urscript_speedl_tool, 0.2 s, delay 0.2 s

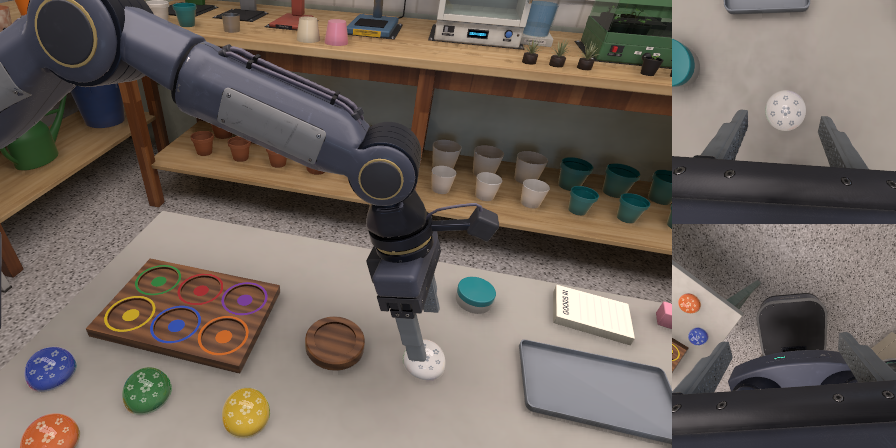R -513 183 113, 0 100 0, -86 0 -52, 110. L 125 422 368, 30 95 -12, -37 0 -93, 72. Camera 488, 2 59 81, 100 -4 0

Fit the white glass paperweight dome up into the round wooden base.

speedl(in_tool([0.000, 0.000, 0.000, 0.00, 0.00, 0.00]), a=5) # right
rq_move(0) # right
speedl(in_tool([-0.002, 0.002, 0.026, 0.00, 0.00, 0.00]), a=5) # left
rq_move(75) # left
